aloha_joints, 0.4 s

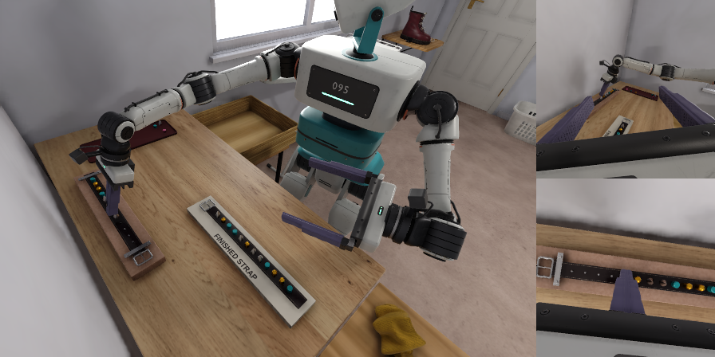R joints 74 31 -62 46 59 -77 -158, 697 -366 65, 32 -6 -95, -19 -98 0, 0. L joints 32 28 -3 102 -72 78 -28, 489 98 302, 16 -98 -7, -93 -17 33, 128. Torso joints 278. Base. Camera 862 252 692, -62 -39 -68, -60 80 8
[0.552, 0.491, -0.052, 1.780, -1.259, 1.354, -0.489, 1.00, 1.293, 0.544, -1.081, 0.801, 1.038, -1.338, -2.758, 0.00, 0.278, 0.000, 0.000, 0.000]

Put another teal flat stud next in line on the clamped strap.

[0.550, 0.491, -0.051, 1.780, -1.259, 1.354, -0.492, 1.00, 1.249, 0.763, -1.060, 1.110, 1.017, -1.357, -2.597, 0.18, 0.279, 0.000, 0.000, 0.000]
